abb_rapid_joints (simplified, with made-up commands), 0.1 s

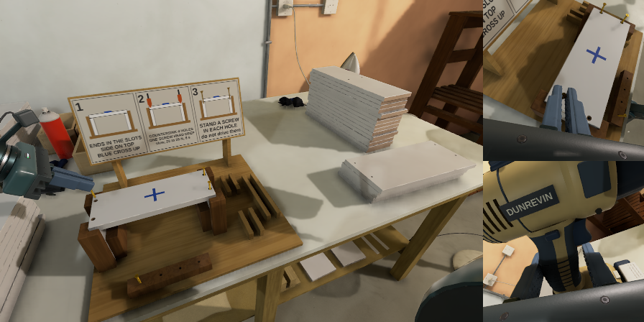R joints -38 64 86 92 42 -52 -124, 295 -815 419, 63 -76 -13, -65 -43 -62, 50. L joints 63 36 -47 81 -87 77 -42, 578 128 189, 18 -68 -71, -97 -26 0, 7. Torso joints 388. Base. Head -22 36. Camera 111 -34 513, 76 -30 -58, -37 -93 0
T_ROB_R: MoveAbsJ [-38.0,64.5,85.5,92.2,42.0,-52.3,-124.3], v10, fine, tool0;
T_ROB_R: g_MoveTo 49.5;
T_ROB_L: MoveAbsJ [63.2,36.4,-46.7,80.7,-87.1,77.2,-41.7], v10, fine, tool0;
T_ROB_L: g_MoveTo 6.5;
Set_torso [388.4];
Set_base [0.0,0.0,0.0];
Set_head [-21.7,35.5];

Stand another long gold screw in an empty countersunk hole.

T_ROB_R: MoveAbsJ [-38.2,64.6,86.0,92.6,41.8,-52.6,-124.8], v80, fine, tool0;
T_ROB_R: g_MoveTo 39.7;
T_ROB_L: MoveAbsJ [63.7,36.3,-47.1,80.1,-87.2,78.0,-41.5], v30, fine, tool0;
T_ROB_L: g_MoveTo 0.0;
Set_base [-0.1,-0.2,0.0];
Set_head [-21.7,35.6];
